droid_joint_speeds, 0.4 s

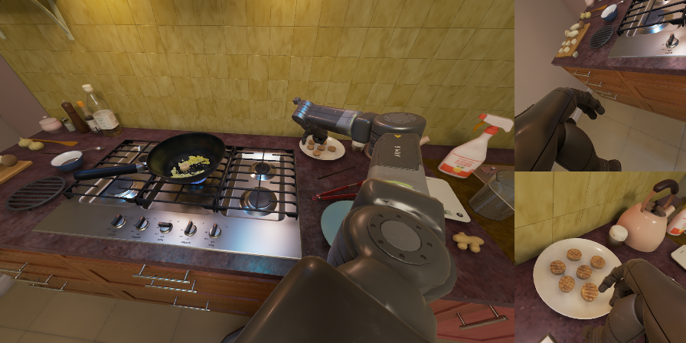R joints 87 81 -100 69 53 -78 122, 375 -755 103, 26 -15 -95, -50 -87 0, 34, tips 15 13 124, 15 80 125, 7 44 74, -10 41 66, -21 39 59. L joints 87 78 -71 133 70 -80 55, 383 291 224, 0 0 -100, -100 0 0, 68, tips 15 -5 125, 24 -88 125, 7 -89 126, -10 -41 66, -22 -39 59. Torso joints 381. Base. Head -46 42. Camera 49 -61 570, 52 -53 -67, -72 -70 0

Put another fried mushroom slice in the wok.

[-0.01, -0.16, -0.35, -0.61, 0.28, 0.41, -0.08, 0.65, 0.000, 0.000, 0.000, 0.000, 0.000, 0.000, 0.000, 0.000, 0.000, 0.000, 0.000, 0.000, 0.000, 0.000, 0.000, 0.01, 0.00, 0.01, 0.00, 0.01, -0.01, 0.00, 0.29, 0.000, 0.000, 0.000, 0.000, 0.000, 0.000, 0.000, 0.000, 0.000, 0.000, 0.000, 0.000, 0.000, 0.000, 0.000, -0.005, 0.000, 0.000, 0.000, 0.00, 0.00]
